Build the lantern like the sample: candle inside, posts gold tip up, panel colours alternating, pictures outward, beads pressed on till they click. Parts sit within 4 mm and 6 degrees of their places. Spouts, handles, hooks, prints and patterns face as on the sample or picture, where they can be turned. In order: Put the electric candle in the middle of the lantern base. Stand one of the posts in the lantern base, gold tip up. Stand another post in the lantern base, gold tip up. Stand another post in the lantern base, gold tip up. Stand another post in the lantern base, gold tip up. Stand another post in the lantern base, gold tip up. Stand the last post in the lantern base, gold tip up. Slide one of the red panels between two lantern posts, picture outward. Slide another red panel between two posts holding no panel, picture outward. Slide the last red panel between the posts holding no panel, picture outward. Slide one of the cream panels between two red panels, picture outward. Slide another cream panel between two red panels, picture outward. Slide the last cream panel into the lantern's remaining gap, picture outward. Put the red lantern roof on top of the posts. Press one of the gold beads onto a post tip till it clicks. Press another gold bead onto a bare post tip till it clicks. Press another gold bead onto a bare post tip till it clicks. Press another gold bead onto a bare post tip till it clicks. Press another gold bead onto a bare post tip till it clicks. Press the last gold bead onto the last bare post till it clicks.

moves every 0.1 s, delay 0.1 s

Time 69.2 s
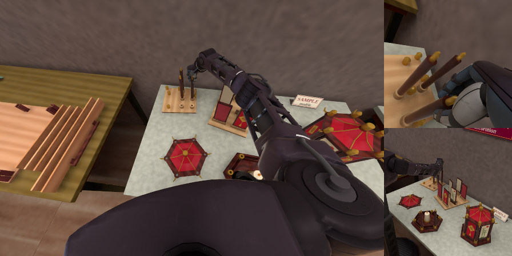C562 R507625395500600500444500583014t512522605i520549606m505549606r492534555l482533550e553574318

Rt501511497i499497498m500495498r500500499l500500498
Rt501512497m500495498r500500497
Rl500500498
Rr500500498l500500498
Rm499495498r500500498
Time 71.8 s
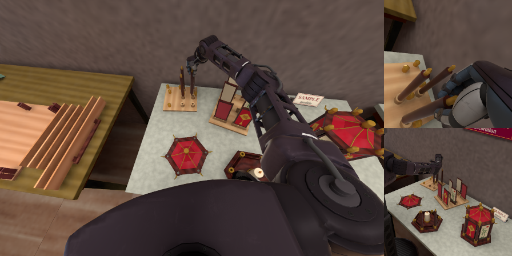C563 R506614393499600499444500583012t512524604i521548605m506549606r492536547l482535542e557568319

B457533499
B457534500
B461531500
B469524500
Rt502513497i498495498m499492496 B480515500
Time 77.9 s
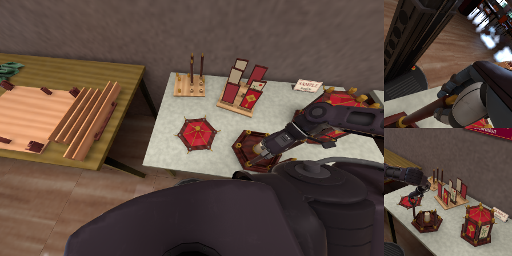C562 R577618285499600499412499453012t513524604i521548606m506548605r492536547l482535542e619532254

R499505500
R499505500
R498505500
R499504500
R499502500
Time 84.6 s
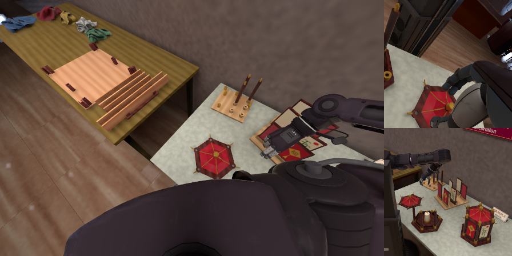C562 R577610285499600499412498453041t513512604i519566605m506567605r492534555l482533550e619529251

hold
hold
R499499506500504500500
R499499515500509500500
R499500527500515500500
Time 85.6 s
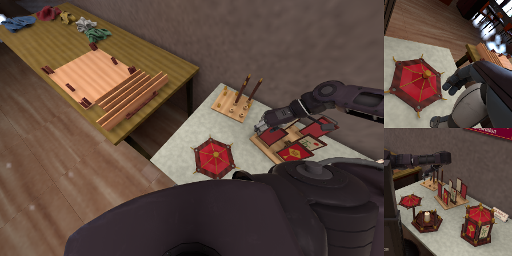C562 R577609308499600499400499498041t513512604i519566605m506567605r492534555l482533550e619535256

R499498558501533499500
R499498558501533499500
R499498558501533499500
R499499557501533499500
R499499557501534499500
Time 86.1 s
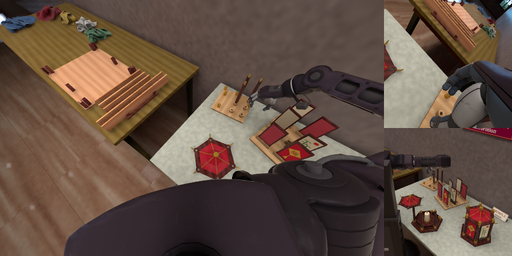C562 R578609338499600499415499553041t513512604i519566605m506567605r492534555l482533550e618545266

R499499557501533499500
R498498558501533499500
R498498557501533499500
R499500553501531499500
R499502548501528499500
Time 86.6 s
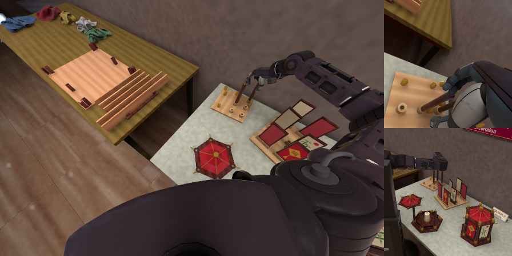C562 R578608367499600500457500591041t512512604i519566605m506567605r492534555l482533550e611559282

R499504538501523499500
R499505528501518499500
R500506518501512499500e487504515
R500506511501508499500
R499504505501505499500
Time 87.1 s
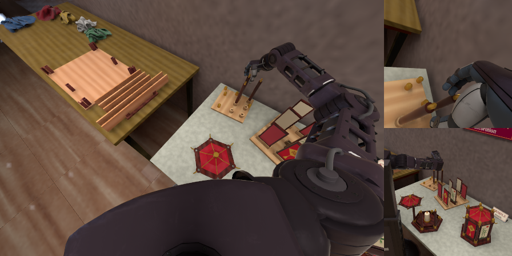C562 R578611382499600500489500599041t512512604i519566605m506567605r492534555l482533550e601565295

R499503501500503499500
hold
hold
R499500499
hold
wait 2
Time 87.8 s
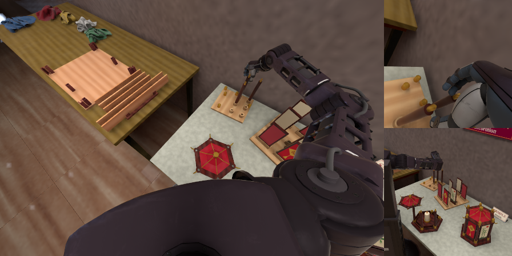C562 R578613384500600500493500600041t513512604i519566605m506567605r492534555l482533550e599566296

hold
R499498498
hold
R500499498
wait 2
R499499499
R499503499t500505500i500495500m500495500
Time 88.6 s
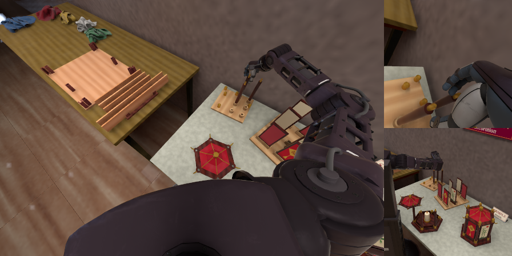C562 R578613383500600500493500600041t513512604i519566605m506567605r492534555l482533550e600566296

R498510499
R498518499t500505500i500495500m500495500
R498523499t500504500i500495500m500495500
R499524499t500504500i500495500m500495500
R499519499t500504500i500495500m500495500
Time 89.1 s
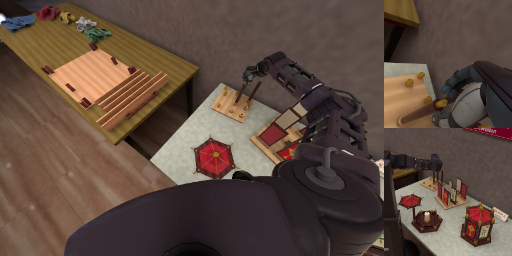C562 R578621383500600500493500600028t513518605i519559605m506559605r492534555l482533550e599569296

R499513499t500504500i500495500m500495500
R499507499t500504500i500495500m500495500
R499503499t500505500i500495500m500495500
Rt500505500i500495500m500495500
Rt500501500i500494500m500494500
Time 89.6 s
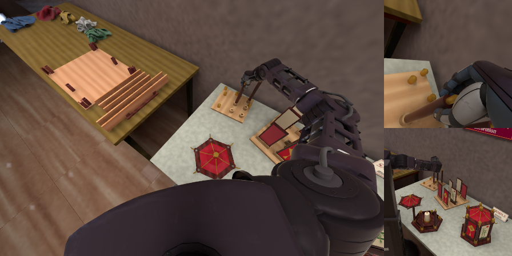C562 R578626383500600500493500600015t513524605i520552606m506552606r492534555l482533550e597571296

Rt500504499i500498499m499498499
Rt501510497i500497498m499497498r500500498l501500499
Rt501516495i499496498m499496497l501500498
Ri499495498r500500498
Ri499493498m500494497r500500498l500500498
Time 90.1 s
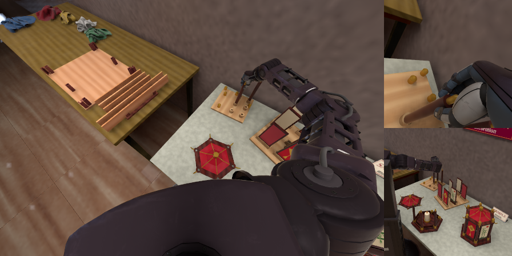C562 R578626383500600500493500600012t513526604i520550605m505551605r492534554l482533548e597571296

Rr500500498l500500498
Rr500500498
Rr500500498l500500498
Rt501511497i498495498m500494498r500500498
Rt501509498m500495499r500500498l500501498
R499498499r500500498
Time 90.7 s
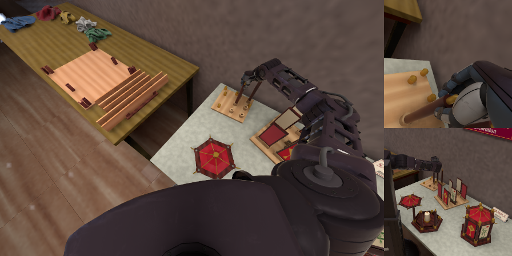C562 R578626383500600500493500600012t513525604i520550605m505551605r492534550l482533545e597571296

R499493499r500501498
R499485499i500496499m500496498l500501499
R499476497500498500500
R500471493500495501500
R502475476500490500500r499501499
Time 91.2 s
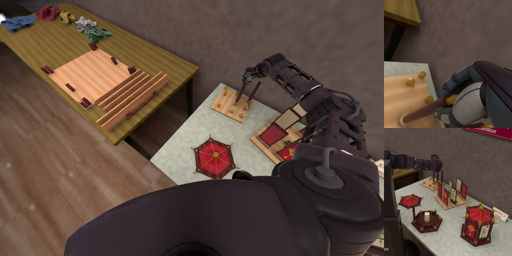C562 R578619383500600500491500600013t513525605i520550605m505551606r492535548l482535543e599569295

R504483457500486500500t501510497i499495498m500495497
R505491444500483500500t501512496i499494498m500494497
R505495440500482501500t501513496i499493498
R505498439500481501500
R505500440499481500500
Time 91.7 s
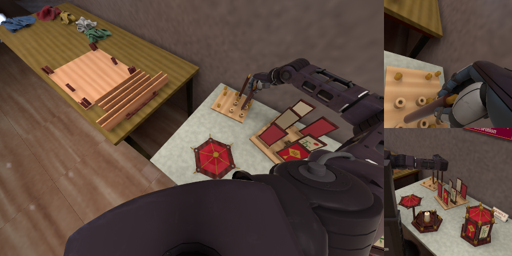C562 R580613360500600501465499594012t513525604i520550605m506551605r491536547l482535543e612559280

R505500440499481500500
R506500440499482500500
R508500440500482500500e505462466
R509500441500481501500e503471464
R510499441499481501500e502478460
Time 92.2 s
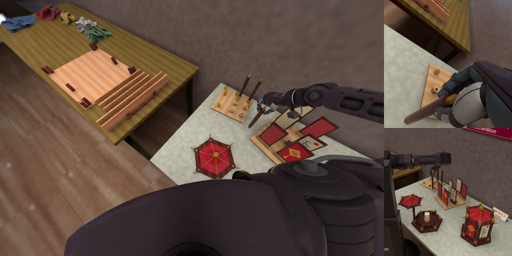C562 R584613330500600501437500578012t513525604i520550605m506551605r491536547l482535543e619537261

R512500441499481500500
R514500442499481500500
R515500442499481500500
R517500442499481500500
R518500443500481500500
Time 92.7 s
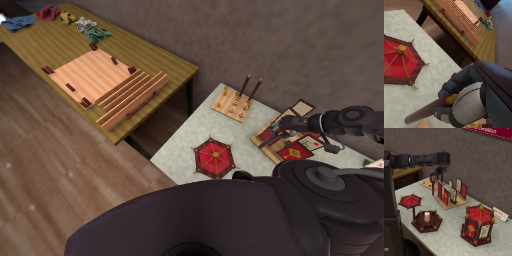C562 R591613300500600500415500553012t513525604i520550605m506551605r491536547l482535543e618530240

R520500444500482501500
R522500445499482500500
R523500446499481500500
R524500446499481500500e490495476
R525500445499481500500
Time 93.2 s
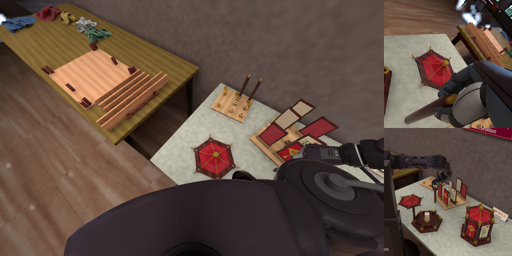C562 R601613272499600501403499523012t513525604i520550605m506551605r491536547l482535543e613528220

R524500446499481499500
R523500449499482499500t502513496e493489493
R521501454499484499500e496484502
R517503463499487500500e499487507
R513506472499489500500e501496505
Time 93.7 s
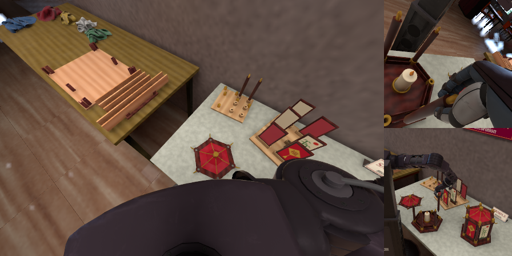C562 R613613247499600501400500493012t513526604i521550605m506551605r491536547l482535543e609524213

R508508483499492499500
R504508491499495499500
R500507497
R499504500500499500500
R499502500
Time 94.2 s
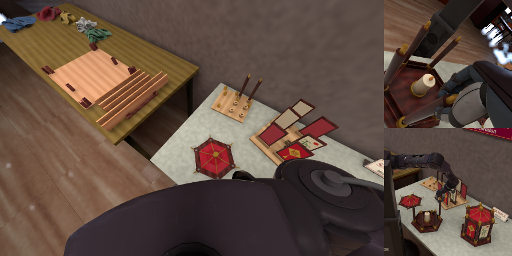C562 R616617240499600500401499483012t513526604i521550605m506551605r491536547l482535543e609524215

hold
hold
hold
hold
R499499502
R499499503
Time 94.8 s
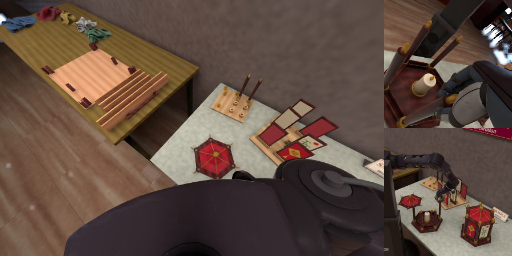C562 R616617240499600500401499483012t513526604i521550605m506551605r491536547l482535543e610524214

Rt502513496i498493497m499494498
hold
R498500501
Rt502509497i499495498m500496498
hold
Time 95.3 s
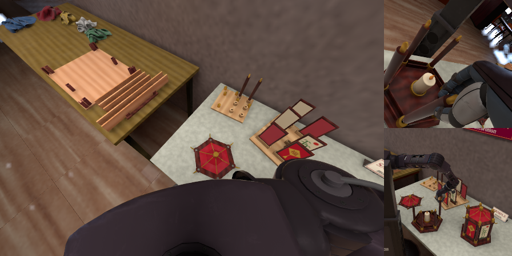C562 R616617240499600500401499483012t513525604i520550605m505550605r491536547l482535543e610524215

Rt501509498
R498501500501500500500
R498503500
R498504500501500500500
R499505501
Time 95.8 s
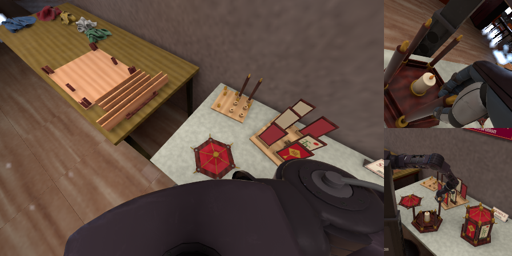C562 R616618240499600501401499483013t514525605i520550605m506550605r491536547l482535543e610525214

R499505501
R499505501t500511497m500497499
R499499501t500512496i499494498m500496499
R499498501
Ri499494499
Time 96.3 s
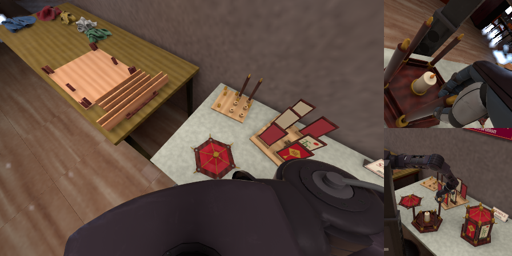C562 R616619240499600502401500483012t513525604i520550605m506551605r491536547l482535543e610526214

hold
hold
hold
R499495501
R499492501
R499493501
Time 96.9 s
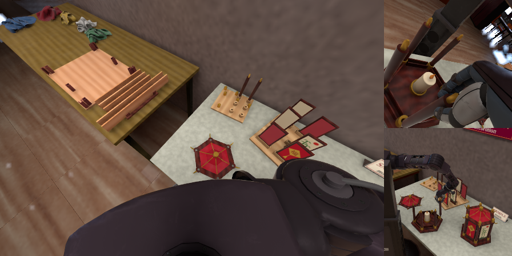C562 R616618240499600502401499483012t513526604i520550606m506551606r491536547l482535543e610525214

hold
hold
hold
R499500501499500501500
R498502501498500502500
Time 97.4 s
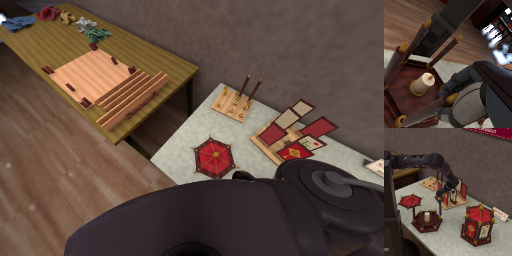C562 R616617240499600502401499483012t513526604i520550606m506551606r491536547l482535543e609524214

R498503501497500503500
R499503502497500503500
R499501502
hold
Rt502511497i498493497
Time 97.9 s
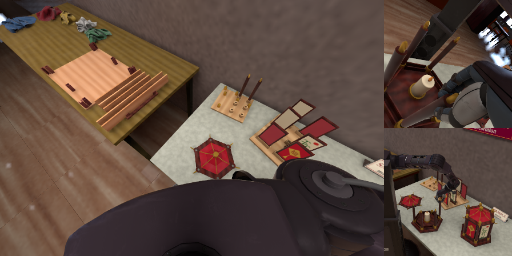C562 R616618240495600498402495483012t513526604i520550606m506551606r491536547l482535543e611526216

hold
hold
Rt501509498i499495498
R499499501501500500500
R499501500
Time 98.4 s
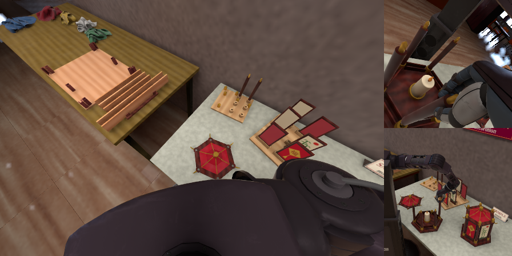C562 R616618240495600498402495483013t513525604i520550605m506551605r491536547l482535543e611526216

R499503500m499496498
R498505501
R498505501
R499499501
Rt502511497
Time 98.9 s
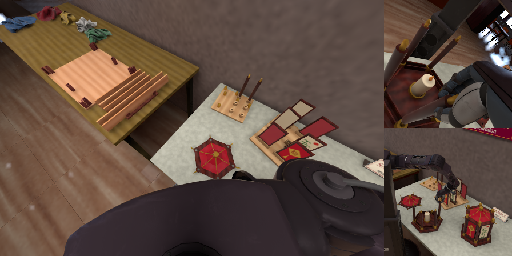C562 R616619240495600499402495483012t513525605i520550605m505550605r491536547l482535543e612527216

hold
Rt501511497
Rm500496498
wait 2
R499497501
R498493501
